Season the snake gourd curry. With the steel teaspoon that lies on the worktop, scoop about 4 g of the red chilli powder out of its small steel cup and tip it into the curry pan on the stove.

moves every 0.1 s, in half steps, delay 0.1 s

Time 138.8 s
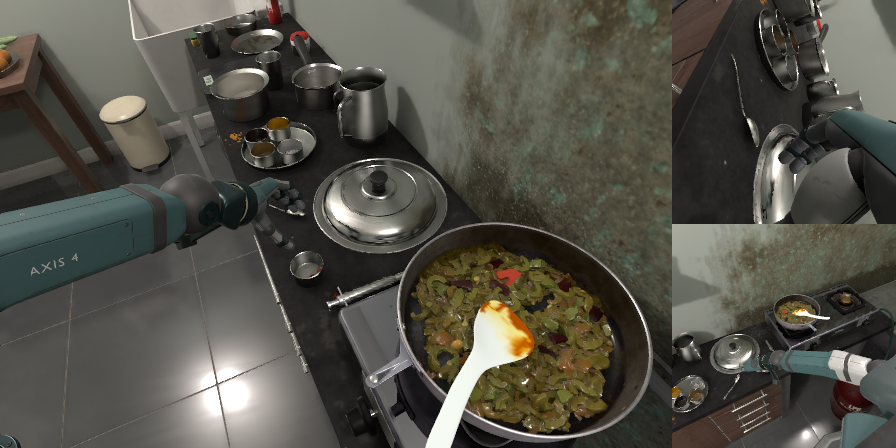C548 R466627369540592502512493599069t515505624i521589626m504589625e400550269

R496504553505522528500
R496504553503524528500
R496506551503524528500
R498508551503524526500
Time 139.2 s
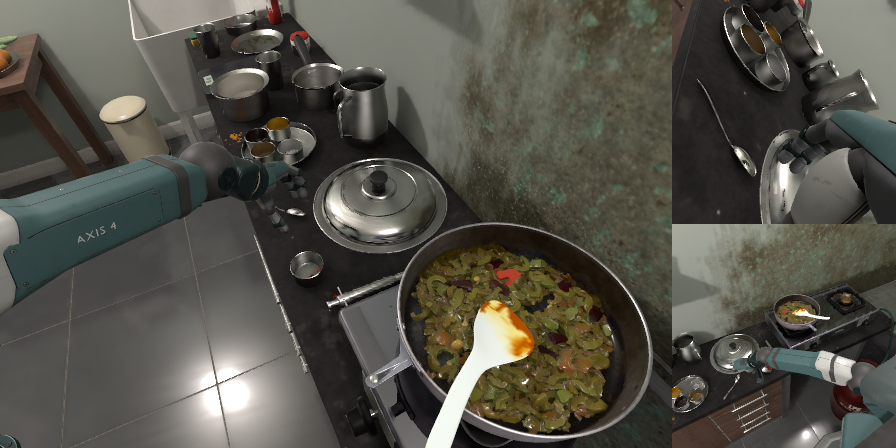C548 R464628380520598499530495595069t515505624i521589626m504589625e404558278

R498510549503522524500
R497516541502518520500
R496520531502514514500
R498520518501510510500
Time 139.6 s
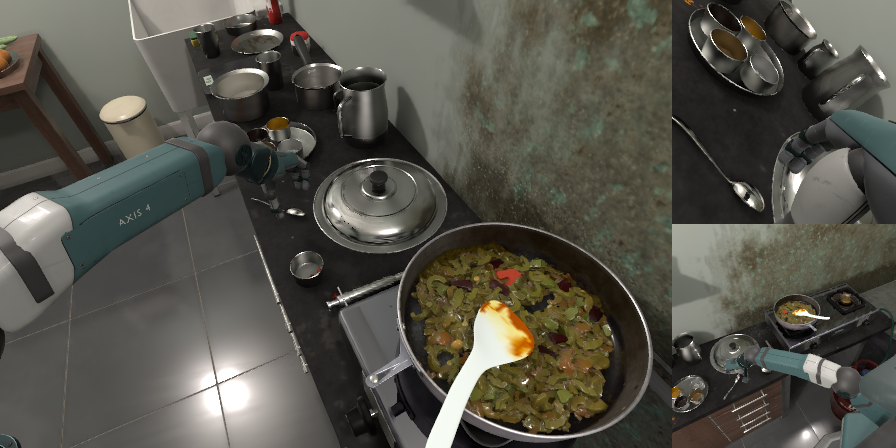C548 R463631388506600498543499590069t515505624i521589626m504589625e407567284

R499518510
hold
R500502500
hold
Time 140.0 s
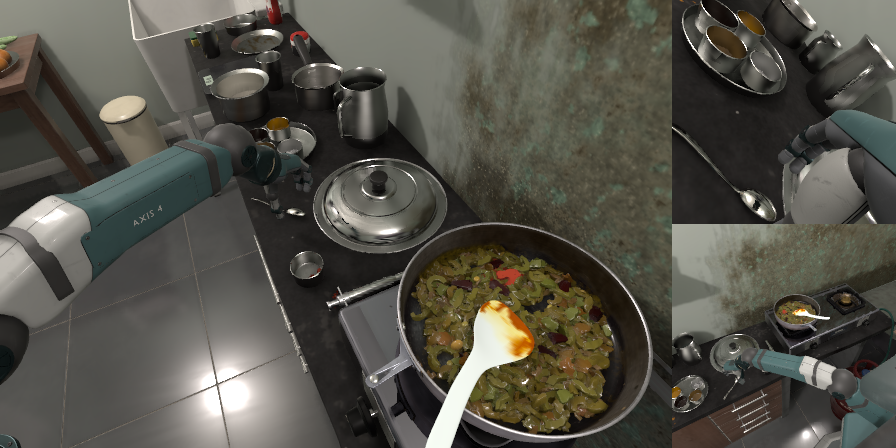C548 R463634390503600498546500589069t515505624i521589626m504589625e408571287

hold
R500502500t500506500i500495500m500494500
R500504500502500500500t500512500i500489500m500488500
R500508498i500489500m500488500
R500508498502500500500t500499500i500498500m500497500
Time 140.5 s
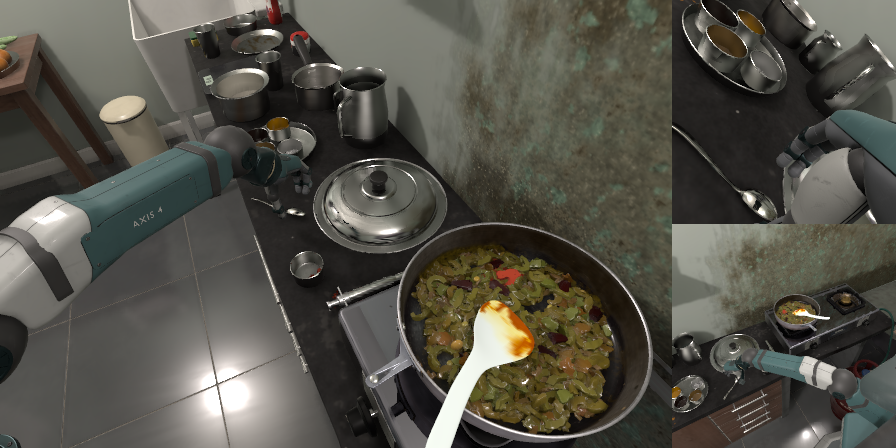C548 R463635390503600499546500589054t515512625i521582626m504581625e408571287

R500510500502500500500t500508499i500495499m500497499
R500512500502500500500t500503500i500495500m500496500
R500512498502500500500m500496500
R500512498t500506500i500496500
